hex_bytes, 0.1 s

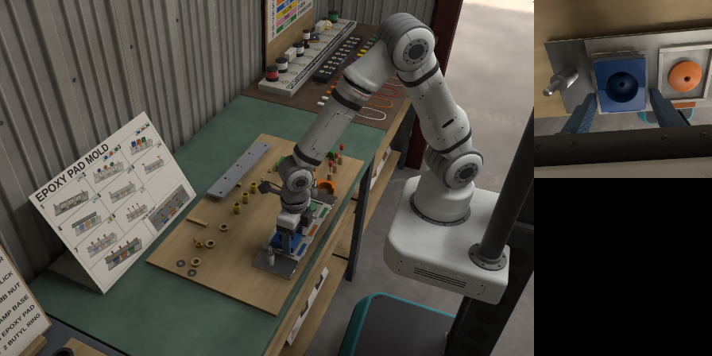R 65 928 896, 0 100 0, 44 0 90, 69. Base. Camera 986, 0 63 78, 100 0 0

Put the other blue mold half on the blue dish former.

8008008008008008005C3800800800
